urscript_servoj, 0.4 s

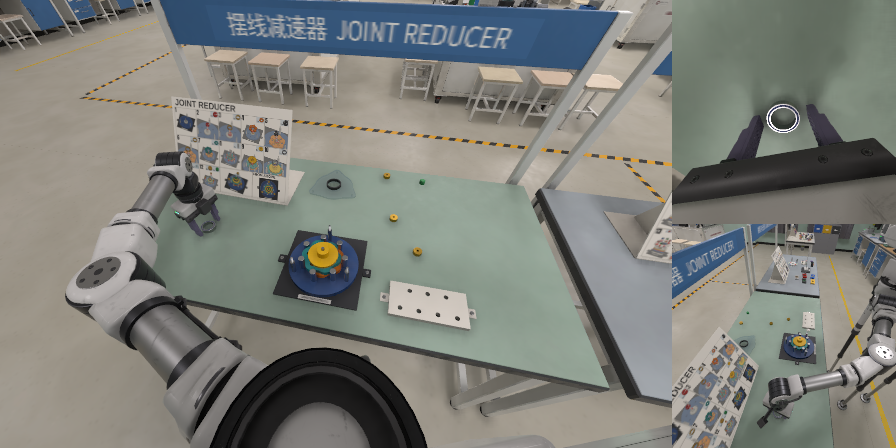R joints -56 84 92 56 94 85 125, 831 307 816, 1 1 -100, 81 -59 0, 61. Torso joints 633. Base. Head -9 49. Camera 247 -12 1422, 65 -10 -75, -15 -99 0
servoj([-0.9739, 1.4636, 1.6040, 0.9846, 1.6478, 1.4750, 2.1889])
rq_move(112)
set_torso([0.633])
set_base([0.000, 0.000, 0.0000])
set_head([-0.1487, 0.8493])

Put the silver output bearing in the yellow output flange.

rq_move(205)
